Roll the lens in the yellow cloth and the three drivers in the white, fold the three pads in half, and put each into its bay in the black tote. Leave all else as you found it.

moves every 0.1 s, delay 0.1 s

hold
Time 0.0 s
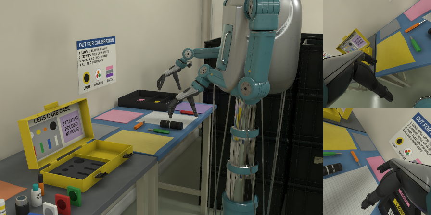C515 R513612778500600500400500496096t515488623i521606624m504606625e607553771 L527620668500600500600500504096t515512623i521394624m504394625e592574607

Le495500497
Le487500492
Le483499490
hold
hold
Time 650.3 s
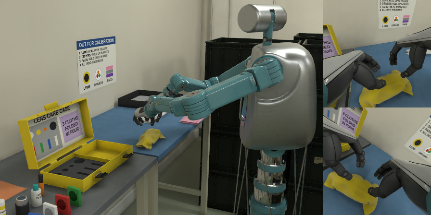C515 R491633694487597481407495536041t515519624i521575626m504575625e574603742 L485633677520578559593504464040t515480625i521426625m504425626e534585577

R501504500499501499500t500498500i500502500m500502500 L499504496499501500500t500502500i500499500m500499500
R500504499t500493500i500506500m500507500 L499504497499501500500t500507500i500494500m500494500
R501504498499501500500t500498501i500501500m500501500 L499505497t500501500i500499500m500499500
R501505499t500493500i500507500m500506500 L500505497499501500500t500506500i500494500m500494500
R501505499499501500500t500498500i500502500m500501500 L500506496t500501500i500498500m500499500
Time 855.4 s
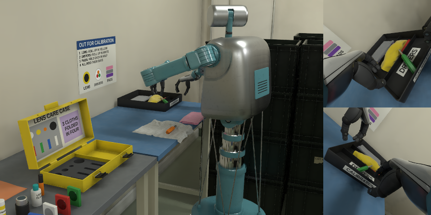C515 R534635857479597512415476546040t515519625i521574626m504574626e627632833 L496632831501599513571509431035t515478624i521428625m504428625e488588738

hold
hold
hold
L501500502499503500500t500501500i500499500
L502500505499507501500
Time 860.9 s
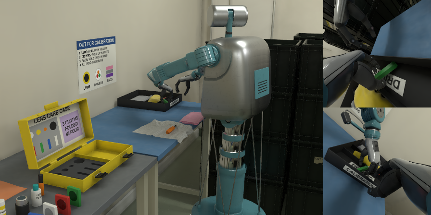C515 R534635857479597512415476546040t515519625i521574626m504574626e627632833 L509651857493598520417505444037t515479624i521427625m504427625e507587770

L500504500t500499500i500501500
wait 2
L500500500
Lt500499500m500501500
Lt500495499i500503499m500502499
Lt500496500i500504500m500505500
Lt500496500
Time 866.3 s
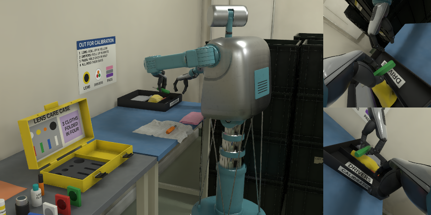C515 R531634861482598509413480545038t515520625i521573626m504573625e621630838 L501630849497600505453503412013t516466623i520438625m504438624e491574756

R491498511499498497500 L493498492499484497500
R491498511499499497500 L492498492499483497500
R490499510499499497500 L492498491498482497500t502478492i500516494m501506498
R489500510498499497500 L492498491499482497500
R488501510498499497500 L492499491499482497500
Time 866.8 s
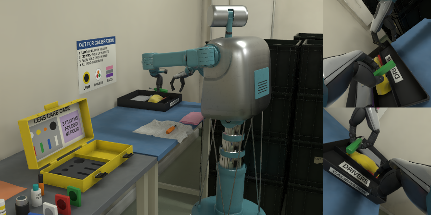C515 R526633867488599506411487543037t515521625i521573626m504573625e614627843 L497629845501600502482502402013t515466623i520438625m504438624e487569750

R487502510498499497500e488489514 L492498491499482497500t502480492i500515494
R486503510498499497500e490486518 L492498491499481497500
R486503512497499497500e488487515 L493498492500481497500
R486503512497499497500 L492499492500482497500
R485503511497499497500 L492500492500483497500
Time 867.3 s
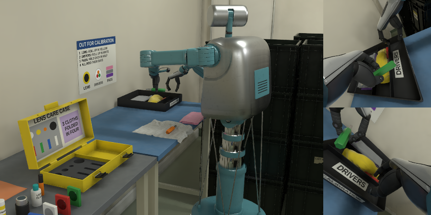C515 R519634873494600501409494542037t515521625i521573626m504573625e607621850 L493628840506600502516501401012t515466623i521439624m505438624e484566744

R485503510498499497500 L493499492501484497500
R485504510498499497500 L494499492501485497500e498498494
R486504509497499497500e487487509 L495499493500486498500
R487503509497499497500e490485513 L495499494500487498500
R489503508e491487510 L495500495500488498500
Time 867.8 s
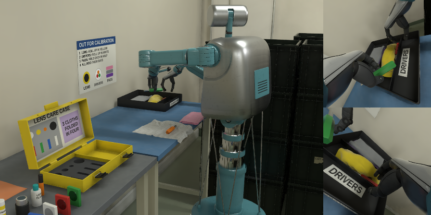C515 R512636878501600496408502540037t515521625i521573626m504573625e598615854 L489628836510599506544501410012t515466623i521439624m505438624e483565741

R491503506499500499500 L496500495501490499500
R493502504499499499500 L497500496501492499500
R494502504499499499500e494493505 L497500497500494499500
R496501503499500499500e497495505
Re500498502 L500499500500499500500
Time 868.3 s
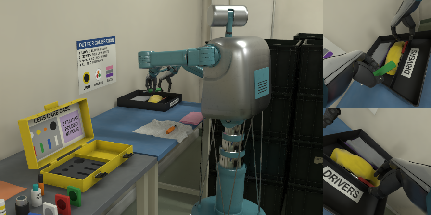C515 R507638881504600493408506539037t515521625i521573626m504573625e594609857 L487628834511599508559500420012t515466623i521439624m505438624e482567739

hold
hold
R501502501500500498500t500501500i500498500m500499500
R501503502499500495500t500503500i500497500m500497500 Lt504480493
R501504503498500493500t500505499i500497499m500498499
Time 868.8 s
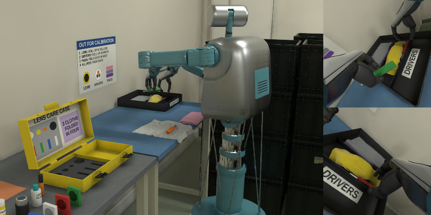C515 R507638882506600492408508539037t515521625i521572626m504573625e593608858 L487628834511599508560500420012t515466623i521439624m505438624e482566739

R502504503498500492500t500502500i500497500m500498500
R502505504498500492500t500502500i500498500
R502506504498500492500t500506499i500496499m500498500
R502506503498499492500t500501500i500499500m500499500
R502505503498499492500t500505499i500496499m500498499
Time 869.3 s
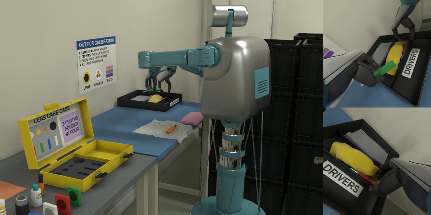C515 R509641884520597489411523538028t516526624i521568625m504570625e588603859 L487628834511599508560500420012t516466623i521439624m505438624e482566739

R502506504499500492500t499500500i500500501m500498500
R502506503499500493500t500502500i500499500m500499500 Lt502481493i499514496
R501505502499500495500t500506499i500497500m500498500
R501505501499500497500t500499500i500499500m501500500
R501506501499500498500t500503500i500497500m500498500 Lt503480493i499515495m500507498
